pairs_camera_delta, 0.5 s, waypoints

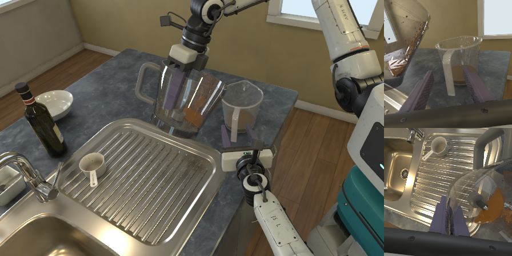R -56 -65 754, -35 80 49, 42 -33 85, 8. L 135 3 860, -6 -54 84, 100 -8 2, 64. Camera 689, -6 -73 -68

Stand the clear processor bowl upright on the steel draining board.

R: position x=-1 y=+22 z=-1 rotation rx=+8.0 ry=-13.5 rz=-14.5 grip=-8 | L: position x=+23 y=-4 z=-41 rotation rx=+0.1 ry=+0.1 rz=+0.1
